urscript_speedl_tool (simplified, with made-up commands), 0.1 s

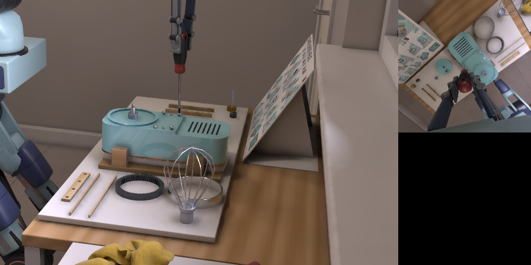R -21 341 1493, -1 100 0, -55 0 -84, 31. Base. Camera 1366, 2 35 93, 100 -6 0

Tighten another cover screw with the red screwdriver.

speedl(in_tool([0.004, -0.012, -0.010, 0.04, 0.00, 1.08]), a=5)
rq_move(215)
set_base([0.000, 0.000, 0.00])
